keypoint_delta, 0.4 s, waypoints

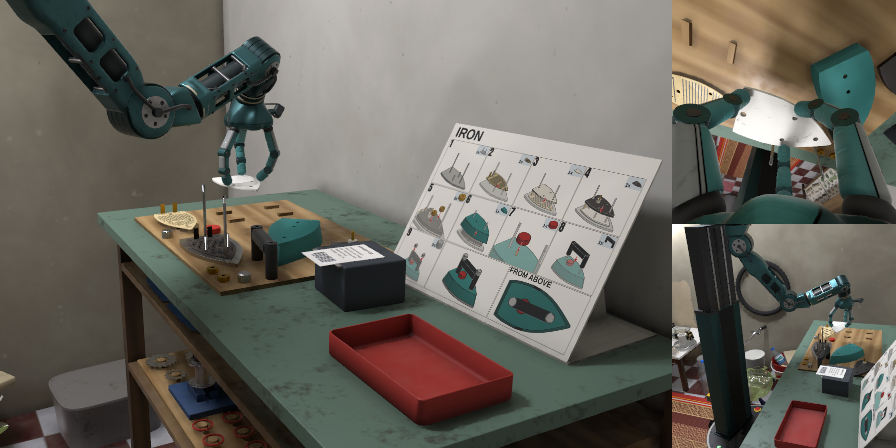R -174 300 1485, -1 100 -1, 39 0 -92, 74, tips 0 -53 153, 20 12 152, -52 30 152. Base. Camera 440, 0 26 96, 100 -1 0

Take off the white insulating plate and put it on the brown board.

R511553528506499488494501516t500505500i491495496m510494500 B500500500
